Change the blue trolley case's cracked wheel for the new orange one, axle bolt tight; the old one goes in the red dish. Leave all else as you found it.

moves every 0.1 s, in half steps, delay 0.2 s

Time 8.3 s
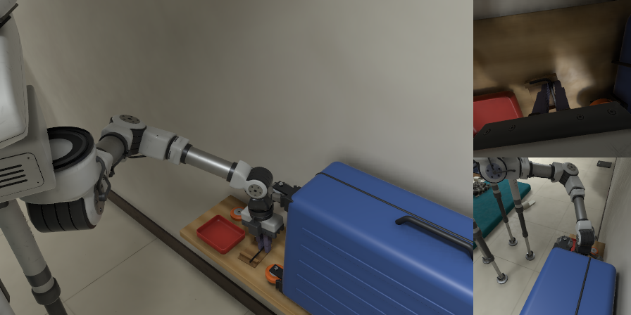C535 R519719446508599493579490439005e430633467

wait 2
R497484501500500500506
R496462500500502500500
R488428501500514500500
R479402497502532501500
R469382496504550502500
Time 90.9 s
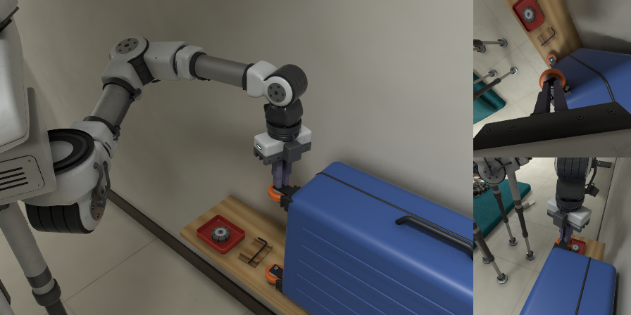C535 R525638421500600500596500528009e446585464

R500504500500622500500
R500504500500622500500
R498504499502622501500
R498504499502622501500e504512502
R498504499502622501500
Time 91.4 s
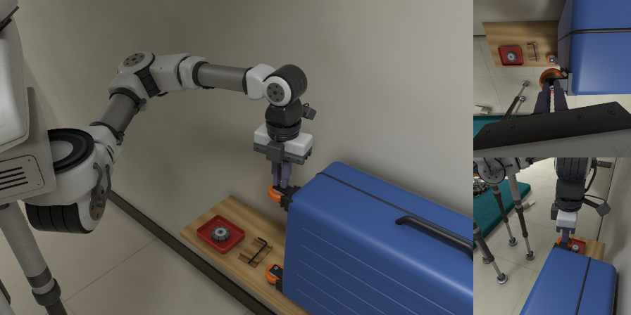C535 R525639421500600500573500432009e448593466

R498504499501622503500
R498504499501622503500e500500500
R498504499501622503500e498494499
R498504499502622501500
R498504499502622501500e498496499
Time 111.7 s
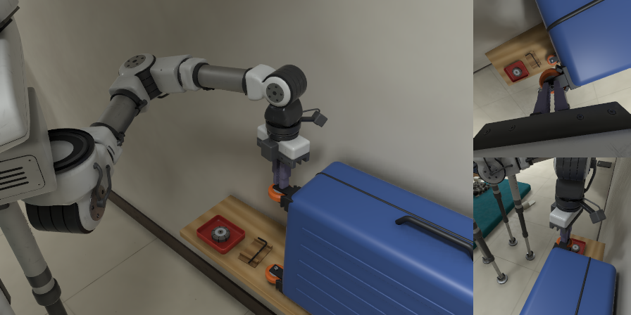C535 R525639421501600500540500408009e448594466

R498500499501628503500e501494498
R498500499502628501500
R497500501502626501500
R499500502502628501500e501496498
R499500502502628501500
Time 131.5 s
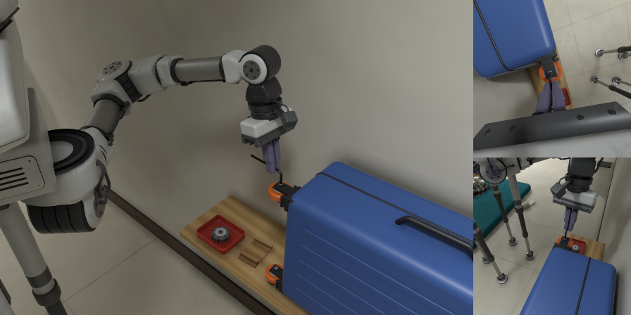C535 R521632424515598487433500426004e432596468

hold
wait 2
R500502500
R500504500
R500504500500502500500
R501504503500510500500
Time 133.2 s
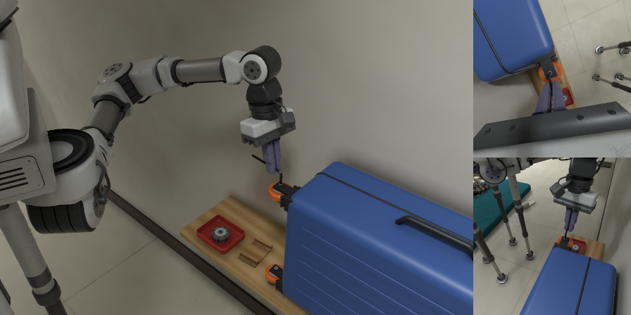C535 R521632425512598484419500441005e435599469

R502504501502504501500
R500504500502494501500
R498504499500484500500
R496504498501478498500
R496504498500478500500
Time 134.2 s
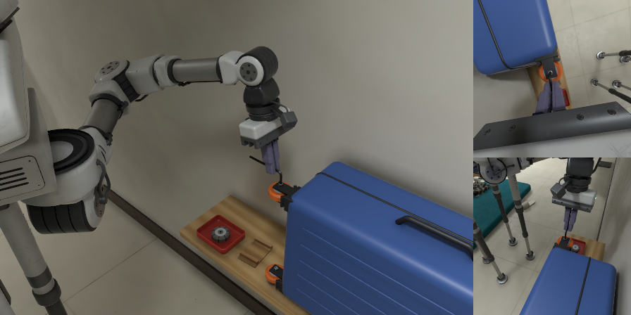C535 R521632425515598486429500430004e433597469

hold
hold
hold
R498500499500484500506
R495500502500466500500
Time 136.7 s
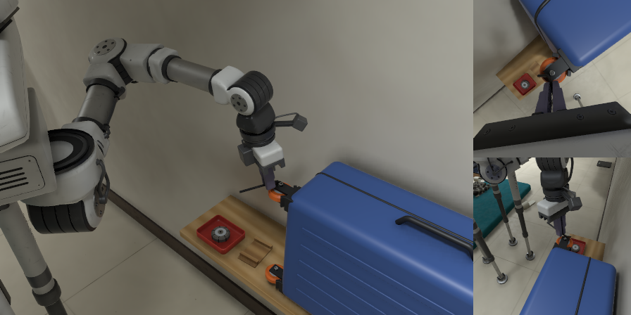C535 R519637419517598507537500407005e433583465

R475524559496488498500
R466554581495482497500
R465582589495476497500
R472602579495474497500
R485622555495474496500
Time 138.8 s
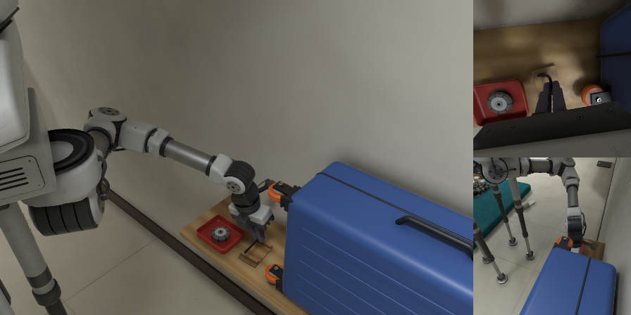C535 R515707445523597505578485439005e419627468

R505528509507498510500
R506528505
R506524501
R508522497499500497500
R510520493496500494500
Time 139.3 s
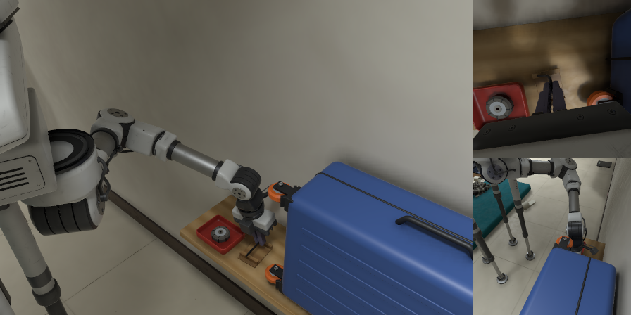C535 R517713447518598508579491439005e424629468

R508522493494500493500
R504520495494500495500
R503516499495500496510
R502512501497500496508
hold
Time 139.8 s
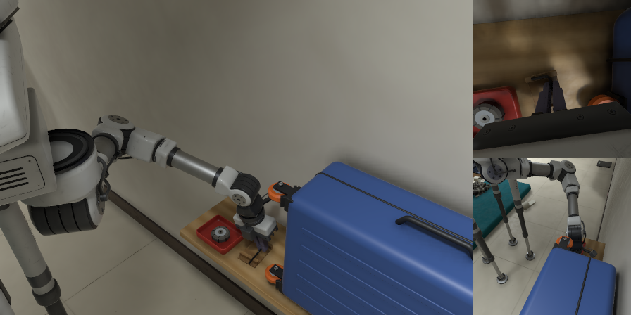C535 R518718445522597505579485440006e423633467

R500502500
hold
hold
hold
hold
R496486498
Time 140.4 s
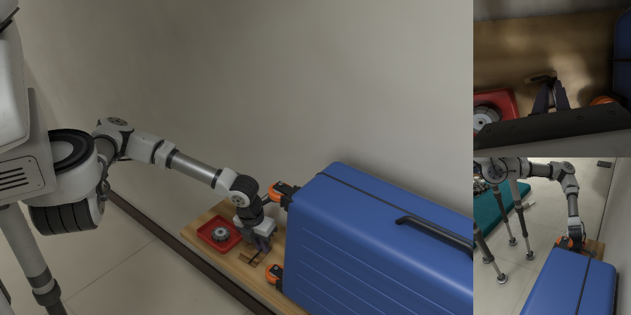C535 R518718445523597504578484440014e422634467

R492466498500500500540
R484434506500500500540
R477410511500500500540
R471394524502500501540
R472394531500500500540
R476406533499500502540
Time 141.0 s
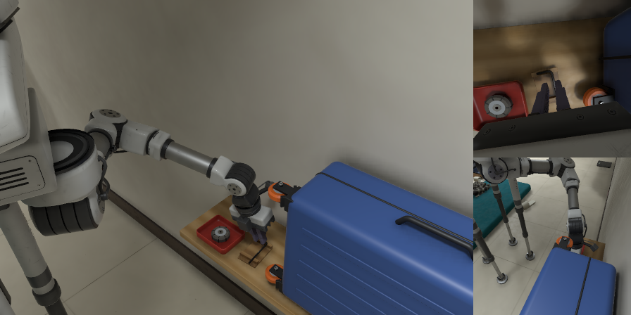C535 R515704447523597504578484440014e416624468

R478424527499500502540
R485448517500500500540
R490468511500500500500
R496484505
hold
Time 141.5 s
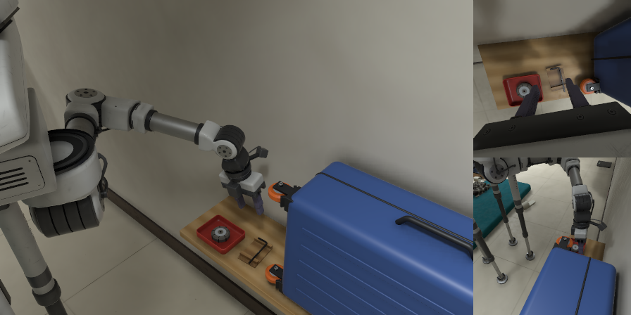C535 R509685453523597505578484440066e408613467

hold
hold
hold
hold
hold
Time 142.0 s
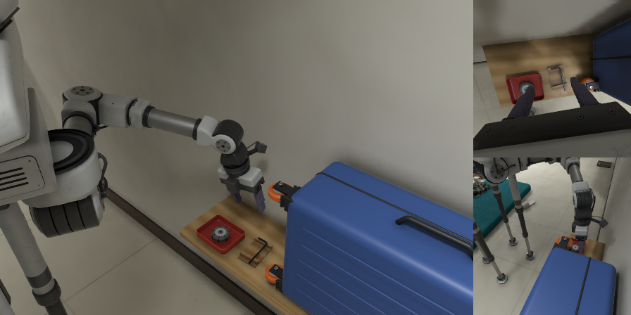C535 R509683454523597505578485440070e408613467

hold
hold
hold
hold
hold
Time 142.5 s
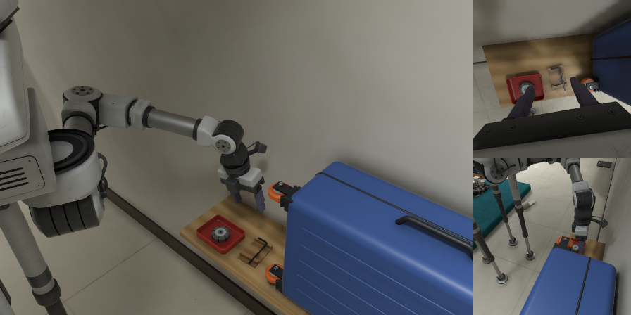C535 R509683454523597505578485440070e408613467

done
